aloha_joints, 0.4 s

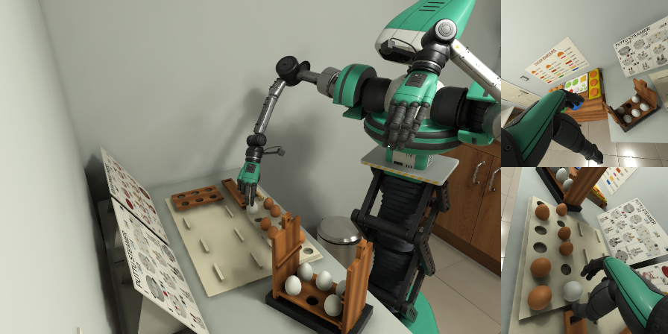R joints 45 104 -83 113 110 -13 -41, 340 -439 84, 5 -7 -100, 88 47 1, 53, tips 15 13 124, 24 81 125, 7 81 125, -10 40 66, -21 39 59. L joints 97 37 -51 107 69 -113 56, 456 125 512, 0 0 -100, -100 0 0, 96, tips 15 12 123, 21 -106 124, 4 -106 125, -13 -107 122, -28 -104 102. Torso joints 328. Base. Camera 1245 402 829, -66 -61 -44, -66 75 -4
[1.695, 0.650, -0.892, 1.862, 1.204, -1.967, 0.983, 1.00, 0.015, 0.012, 0.123, 0.021, -0.106, 0.124, 0.004, -0.106, 0.125, -0.013, -0.107, 0.122, -0.028, -0.104, 0.102, 0.784, 1.818, -1.446, 1.979, 1.916, -0.234, -0.717, 0.56, 0.015, 0.013, 0.124, 0.024, 0.081, 0.125, 0.007, 0.081, 0.125, -0.010, 0.040, 0.066, -0.021, 0.039, 0.059, 0.328, 0.000, 0.000, 0.000]

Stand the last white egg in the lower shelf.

[1.695, 0.651, -0.891, 1.863, 1.205, -1.968, 0.983, 1.00, 0.015, 0.012, 0.123, 0.021, -0.106, 0.124, 0.004, -0.106, 0.125, -0.013, -0.107, 0.122, -0.028, -0.104, 0.102, 0.782, 1.740, -1.507, 1.907, 1.960, -0.180, -0.793, 0.40, 0.015, 0.020, 0.124, 0.024, 0.072, 0.125, 0.007, 0.072, 0.125, -0.010, 0.040, 0.065, -0.021, 0.039, 0.059, 0.328, 0.000, 0.000, 0.000]
